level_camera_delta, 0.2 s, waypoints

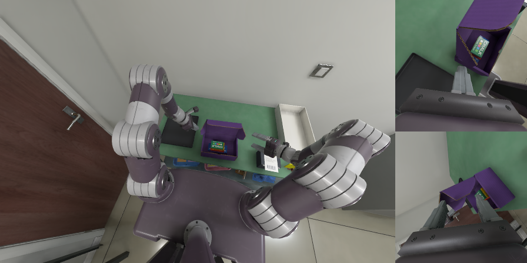R 325 670 348, -63 42 66, 16 89 -42, 68. L -11 687 443, 52 85 10, 19 0 -98, 0. Base. Camera 1709, 0 85 52, 100 0 0

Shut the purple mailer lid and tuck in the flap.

R507496528486489502500 L500500500500500500500 B500500500
